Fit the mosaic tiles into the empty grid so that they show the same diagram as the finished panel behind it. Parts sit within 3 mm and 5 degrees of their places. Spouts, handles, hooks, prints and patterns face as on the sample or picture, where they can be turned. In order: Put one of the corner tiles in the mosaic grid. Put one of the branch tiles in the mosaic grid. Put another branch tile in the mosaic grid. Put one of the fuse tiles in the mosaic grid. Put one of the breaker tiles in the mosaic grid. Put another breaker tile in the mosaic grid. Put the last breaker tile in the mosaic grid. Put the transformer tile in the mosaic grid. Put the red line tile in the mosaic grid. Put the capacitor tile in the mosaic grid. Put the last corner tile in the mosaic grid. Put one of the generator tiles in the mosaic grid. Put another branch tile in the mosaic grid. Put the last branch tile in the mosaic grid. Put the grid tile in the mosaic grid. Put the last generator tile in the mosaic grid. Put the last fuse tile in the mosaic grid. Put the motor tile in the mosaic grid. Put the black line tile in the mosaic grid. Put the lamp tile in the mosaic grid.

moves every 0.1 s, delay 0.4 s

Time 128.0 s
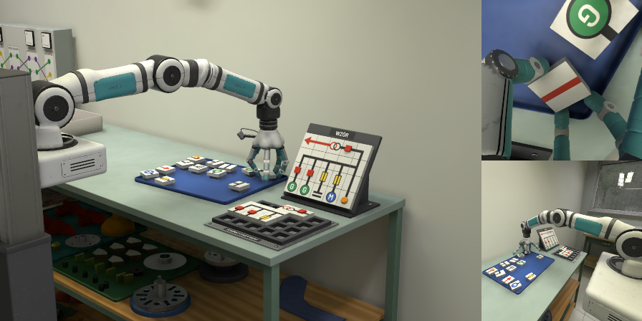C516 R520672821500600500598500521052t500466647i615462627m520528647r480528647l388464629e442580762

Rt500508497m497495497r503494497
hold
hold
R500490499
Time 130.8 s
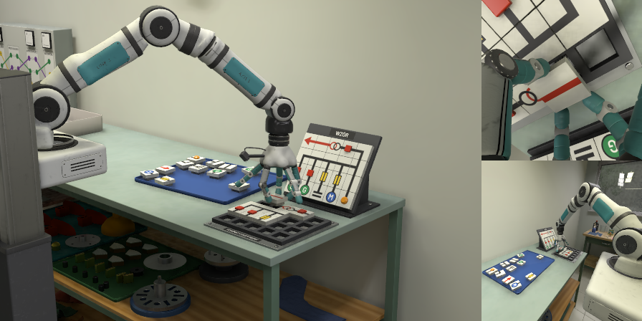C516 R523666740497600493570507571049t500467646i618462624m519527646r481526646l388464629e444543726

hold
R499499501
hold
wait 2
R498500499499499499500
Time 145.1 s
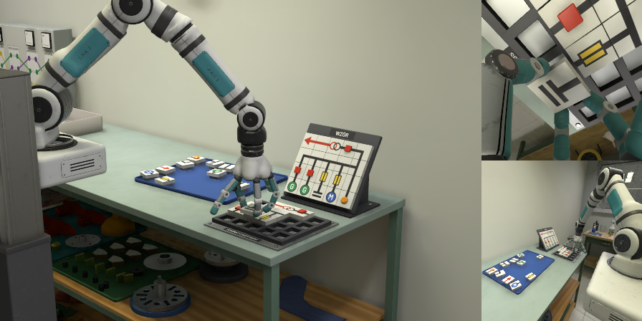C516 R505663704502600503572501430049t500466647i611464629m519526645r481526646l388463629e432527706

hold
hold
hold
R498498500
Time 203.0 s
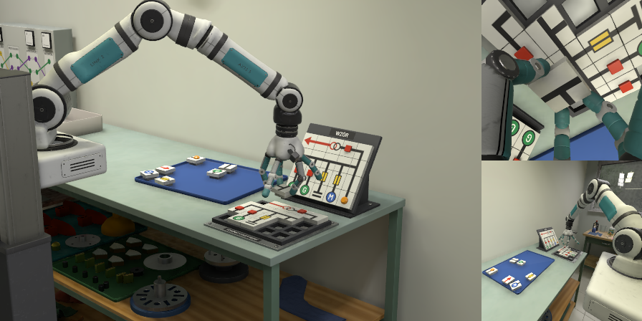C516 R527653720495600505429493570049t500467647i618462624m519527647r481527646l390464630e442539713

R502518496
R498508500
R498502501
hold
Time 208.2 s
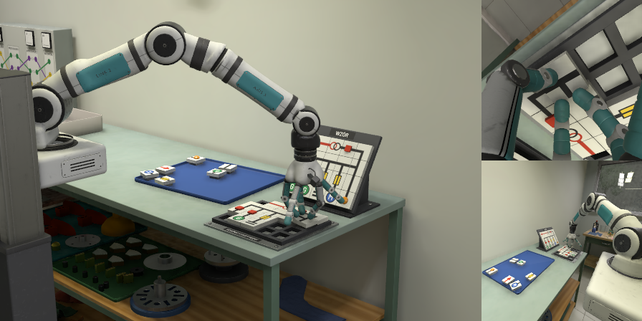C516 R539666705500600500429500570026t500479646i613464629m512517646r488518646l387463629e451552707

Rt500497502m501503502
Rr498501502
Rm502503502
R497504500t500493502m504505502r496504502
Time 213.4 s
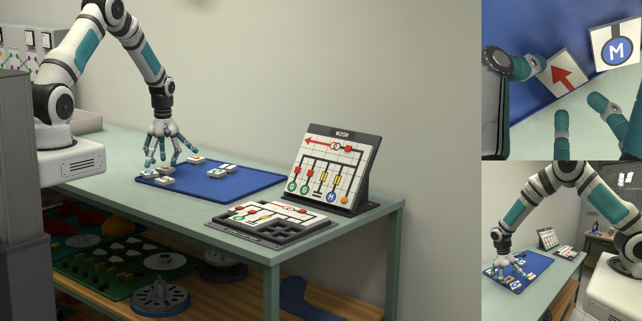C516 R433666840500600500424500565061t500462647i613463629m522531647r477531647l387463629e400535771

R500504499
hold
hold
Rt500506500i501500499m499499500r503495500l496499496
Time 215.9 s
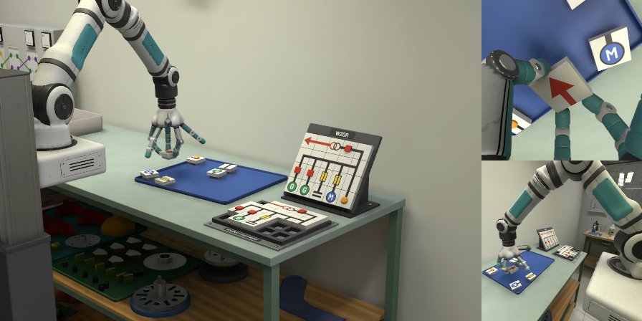C516 R439655833500600500436500577049t500467647i612463629m517527646r482527646l383462625e400528765

R526499468500534499500
R527499468500534499500
R527500468500534499500
R526499468500534499500
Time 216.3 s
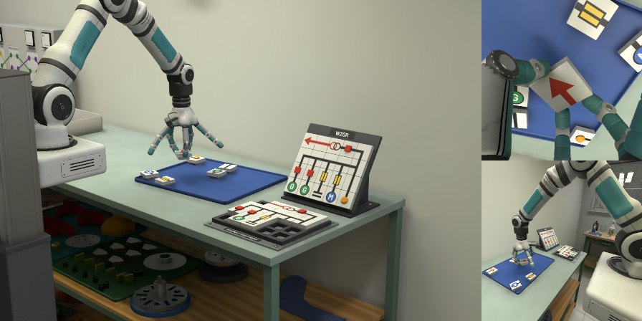C516 R452653818501600499481501598049t500467647i612463629m517527646r482527646l383462625e405524757

R526498468500534499500
R526499468500534498500
R526499469500534498500
R526499469500534499500
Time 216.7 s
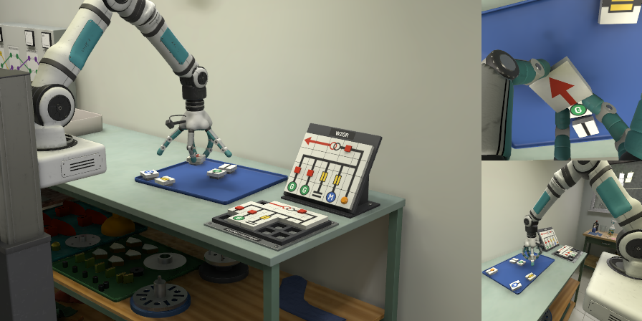C516 R464653805501600499533501595049t500467647i612463629m517527646r482527646l383462625e409523751

R527499468500534499500
R527499468500535498500
R526499468500535498500
R526500468500534498500
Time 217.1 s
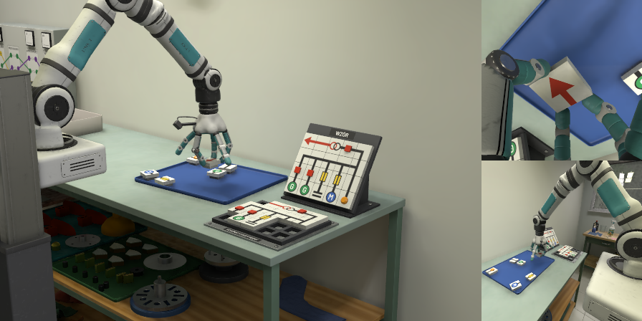C516 R475652791502600498575499566049t500467647i612463629m517527646r482527646l383462625e414522745

R526500468500534498500
R526499469501534498500
R526499469501534497500
R527500467501534497500
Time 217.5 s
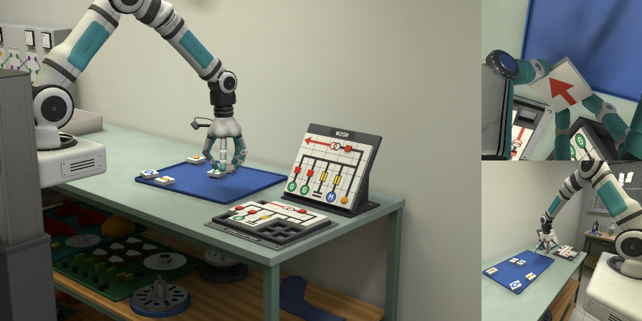C516 R487652778503600497598498519049t500468647i612463629m517527646r482527646l383462625e419523740

R529503465501533498500
R530509463501531498500
R527520467500523498500
R521529474500515499500
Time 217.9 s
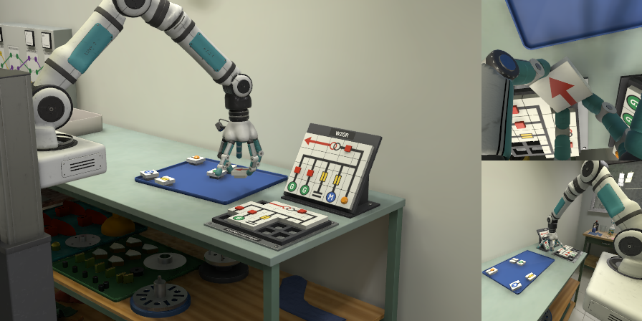C516 R499653764504600496594495467049t500468647i612463629m517527646r482527646l383462625e424525735

R511527486500508499500
R503520496
R499509500
R498502500
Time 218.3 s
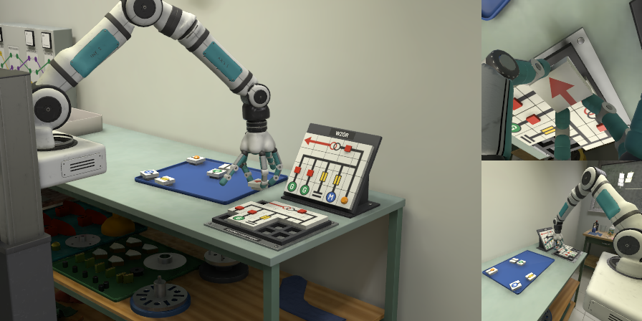C516 R512659750504600495574494433049t500468647i612463629m517527646r482527646l383462625e432530730

hold
hold
hold
hold
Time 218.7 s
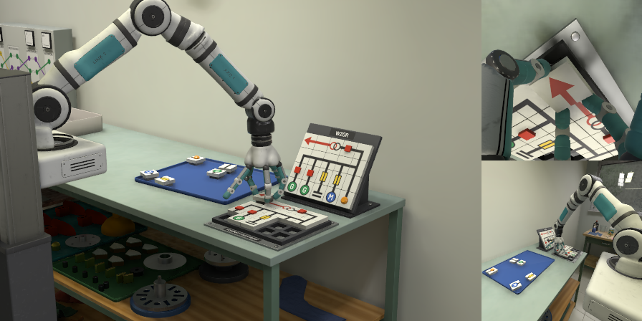C516 R514667748505600495570493429049t500468647i612463629m517527646r482527646l383462625e438536729

R499499500
hold
R498499500
hold
R499499500
hold
R499500499499500500500
R498501498498500501500
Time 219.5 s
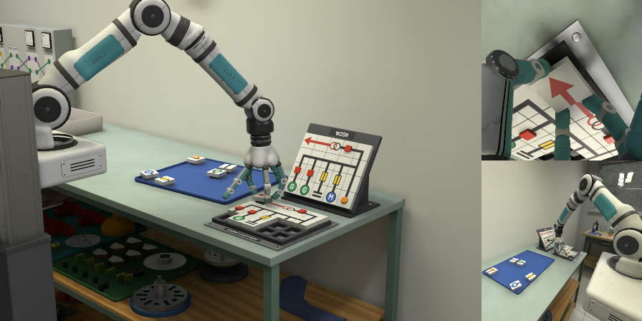C516 R513667748505600495571493430049t500468647i612463629m517527646r482527646l383462625e437536729

R498502498
R498503499
R499503499
hold
hold
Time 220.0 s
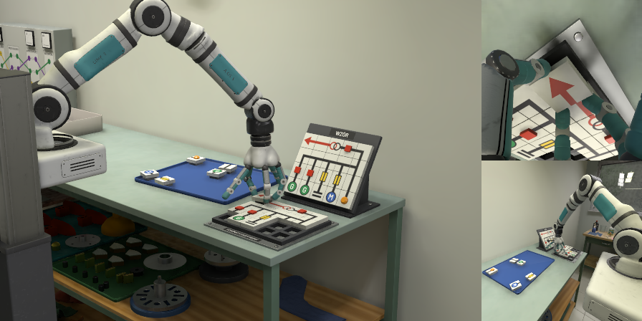C516 R513667748504600493571493430049t500468647i612463629m517527646r482527646l383462625e438536730

hold
R499500500t500499500m501500500r500499500
Rt500499500m500499500r500499500
Rm501500500r500501500
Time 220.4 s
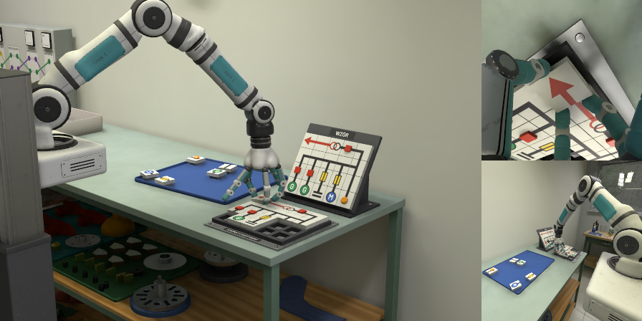C516 R513668747504600493571492430049t500467647i612463629m517527646r482527646l383462625e438537730

Rm501501500r499501500
Rt500500499
Rt500499500m502502500r498502500
Rt500495500m504505501r496505500
Rt500494500i501500500m507507501r494506500l502500502
R499499499t500496500m508507502r494505501l503501503
Rm508506501r498501500l503501503
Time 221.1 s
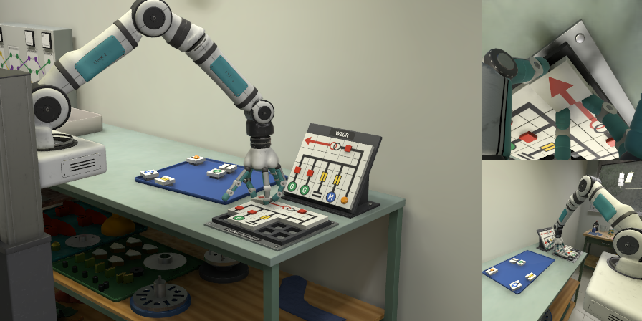C516 R513669748504600493571492430051t500465647i612463629m517528645r481528646l383462625e438537730

Rm506504501l502501502
Rr501499500l501500501
hold
hold
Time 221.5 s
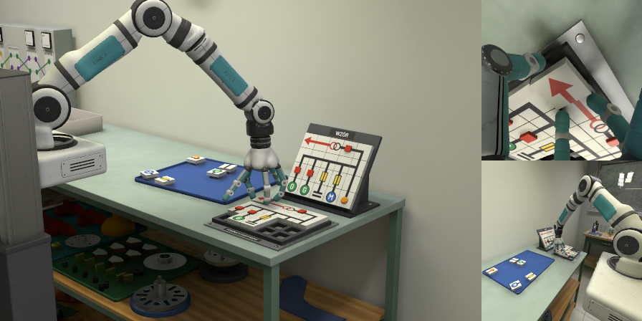C516 R513669748504600493571492430064t500460647i613463628m522533646r476533646l384463626e438537730

R499489500t500504500m498498500r502498500
R499480501t500507500m496495500r504495500
R500484500504500502500t500510500m493492500r505493500
R501494498507500504500t500511500m493491500r506491500
R501500497505500503500t500511500m493491500r507491500
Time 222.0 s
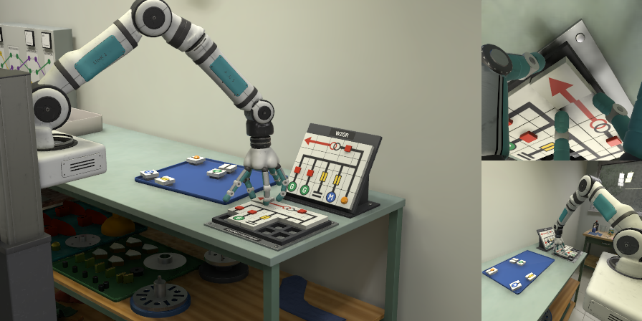C516 R513669747504600493571492430068t500460647i613463629m527536647r476533646l387463629e438537730

Rt500505500m493490500r506491500
R499501500t500504500m494492500r503496500
Rm497496500r502497500
R499501499t500503499m499498499r501498499
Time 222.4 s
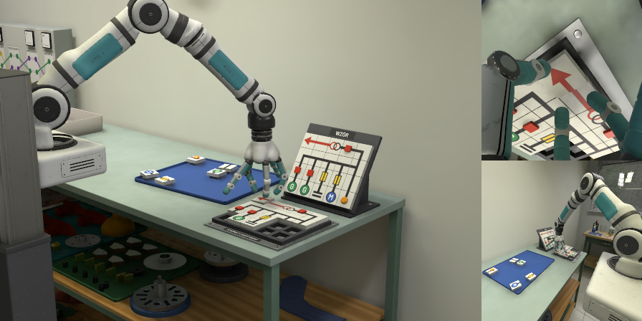C516 R513663748501600498571498429049t500470647i613463629m521529647r481526647l387463629e437535728

R500501499t500508496i497501503m496495497r505493497l502501502
R499502499t500501500i500501500m499499500r500499500l501500500
R499503500t500498501i501500500
R499506500l499500499
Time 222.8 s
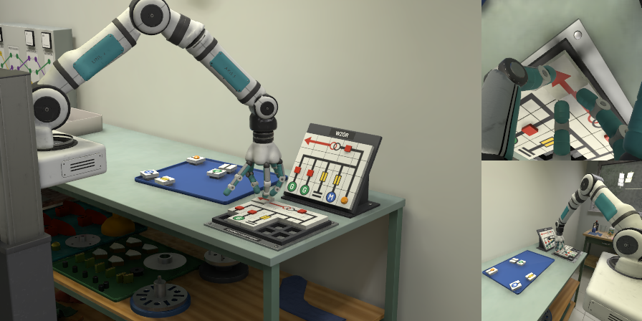C516 R513664748500600500571500429031t500477647i613463629m514519647r486519647l387463629e438535727

R500508500
R499513499r500501500
R498518499
R498517499500500501500
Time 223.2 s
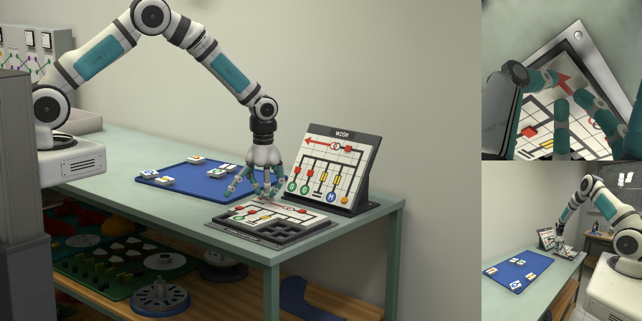C516 R513665747500600500571500429026t500480646i612464629m513518646r488516646l389464630e438536727

hold
Rt500502499i499500500m499498499r501498499l502500502
Rt500507497i497501503m496494497r504495497l506502505
R498510499t500509496i497501503m495493497r505494497
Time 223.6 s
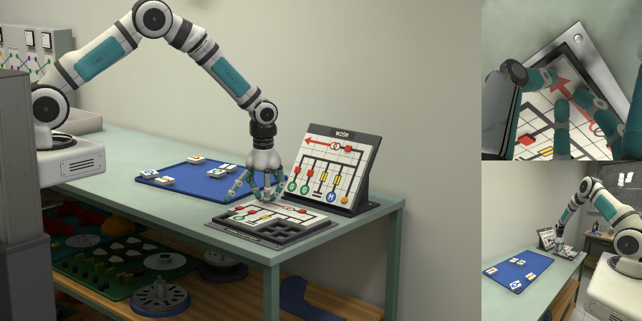C516 R514668747501600500571499429024t500480645i612464630m512517645r488516645l387464629e440538728

R498502499t500499500i500500499m501500500r500501500l503501502
R497490501t500484504i503499497m509512504r491512504l497499498
R494473508t500476505i505498495m514520505r486519505l495498496
R490462518500499500500t500480503m512517503r488516503
